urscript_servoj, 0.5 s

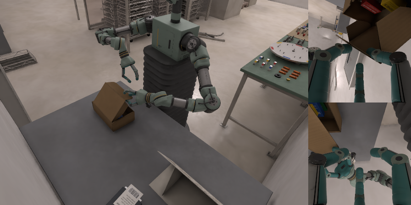R joints 74 33 -76 126 -117 75 100, 375 29 248, -3 62 -79, -86 39 34, 50, tips 0 -33 147, 28 17 147, -28 16 146. L joints 32 53 -47 115 -92 37 86, 478 102 204, 35 -88 -32, 54 47 -69, 37, tips 0 24 145, 28 -9 147, -23 -13 147. Torso joints 437. Base. Camera 964 887 976, -50 -55 -67, -77 64 5
servoj([1.2998, 0.5757, -1.3302, 2.2078, -2.0506, 1.3061, 1.7494]) # right
rq_move(166) # right
set_thumb([0.000, -0.033, 0.147]) # right
set_index([0.028, 0.017, 0.147]) # right
set_middle([-0.028, 0.016, 0.146]) # right
servoj([0.5592, 0.9255, -0.8135, 2.0046, -1.5971, 0.6442, 1.4953]) # left
rq_move(188) # left
set_thumb([0.000, 0.024, 0.145]) # left
set_index([0.028, -0.009, 0.147]) # left
set_middle([-0.023, -0.013, 0.147]) # left
set_torso([0.437])
set_base([0.000, 0.000, 0.0000])

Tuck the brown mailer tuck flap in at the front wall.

rq_move(165) # right
set_index([0.029, 0.017, 0.147]) # right
set_middle([-0.028, 0.016, 0.147]) # right
servoj([0.7487, 0.9046, -0.8793, 1.9210, -1.5587, 0.9206, 1.7537]) # left
rq_move(167) # left
set_thumb([0.000, 0.029, 0.145]) # left
set_index([0.039, -0.009, 0.147]) # left
set_middle([-0.026, -0.015, 0.147]) # left
set_base([0.000, 0.000, -0.0001])
